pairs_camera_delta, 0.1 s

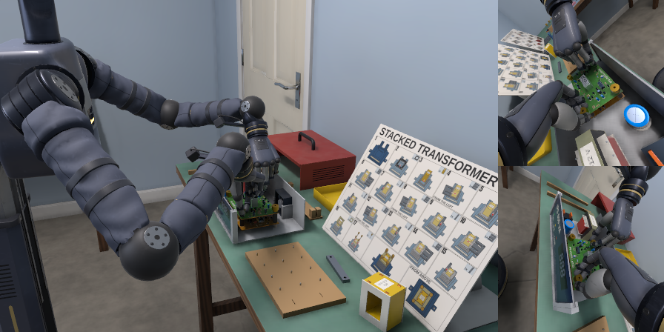R -18 106 1114, 2 93 37, 25 -36 90, 7, tips 11 34 124, 24 56 125, 6 57 126, -10 41 57, -22 41 51. L 27 58 1237, 2 93 37, -27 -35 90, 6, tips 19 -36 125, 24 -59 126, 6 -55 124, -10 -42 56, -22 -41 52. Base. Camera 1397, -2 -93 -37

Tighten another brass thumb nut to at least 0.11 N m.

R: position x=+0 y=-1 z=+0 rotation rx=+0.1 ry=+6.5 rz=+2.6 grip=-7 thumb thumb_x=+12 thumb_y=+22 thumb_z=-8 index index_x=-2 index_y=-10 index_z=-4 middle middle_x=+0 middle_y=-12 middle_z=-5 ring ring_x=-1 ring_y=+1 ring_z=-1 little little_x=+0 little_y=+0 little_z=+0 | L: position x=-2 y=+0 z=-2 rotation rx=+0.1 ry=+7.0 rz=+2.8 grip=-6 thumb thumb_x=-9 thumb_y=-21 thumb_z=-9 index index_x=-3 index_y=+14 index_z=-5 middle middle_x=+0 middle_y=+5 middle_z=-3 ring ring_x=+0 ring_y=-2 ring_z=-1 little little_x=+0 little_y=+0 little_z=+0 | base forward=+0 left=+0 turn_left=+0.0
